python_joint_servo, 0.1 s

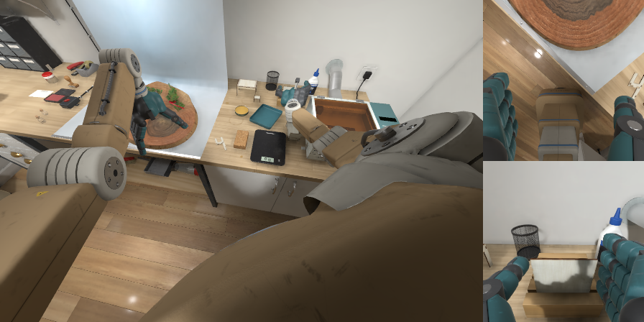R joints 21 40 45 117 23 18, 636 -790 112, 69 -71 -17, -72 -70 1, 114, tips 0 -70 181, 43 70 184, 14 70 184, -14 70 184, -43 70 184. L joints 71 -10 38 7 -102 117, 649 -43 181, 0 0 -100, 0 -100 0, 156, tips 0 97 180, 43 -93 183, 14 -93 183, -14 -93 183, -43 -93 183. Torso joints 573. Camera 83 -47 660, 46 -32 -83, -57 -82 0
right.servo_j([0.362, 0.700, 0.778, 2.041, 0.408, 0.315])
right.gripper.move(0.114)
right.move_thumb(0.000, -0.070, 0.181)
right.move_index(0.043, 0.070, 0.184)
right.move_middle(0.014, 0.070, 0.184)
right.move_ring(-0.014, 0.070, 0.184)
right.move_little(-0.043, 0.070, 0.184)
left.servo_j([1.239, -0.170, 0.657, 0.121, -1.786, 2.048])
left.gripper.move(0.156)
left.move_thumb(0.000, 0.097, 0.180)
left.move_index(0.043, -0.093, 0.183)
left.move_middle(0.014, -0.093, 0.183)
left.move_ring(-0.014, -0.093, 0.183)
left.move_little(-0.043, -0.093, 0.183)
torso.move(0.573)

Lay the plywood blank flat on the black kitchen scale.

right.servo_j([0.430, 0.686, 0.626, 1.834, 0.370, 0.512])
right.gripper.move(0.118)
right.move_thumb(0.000, -0.074, 0.180)
right.move_index(0.043, 0.071, 0.184)
right.move_middle(0.014, 0.071, 0.184)
right.move_ring(-0.014, 0.071, 0.184)
right.move_little(-0.043, 0.071, 0.184)
left.servo_j([1.239, -0.170, 0.656, 0.122, -1.787, 2.048])
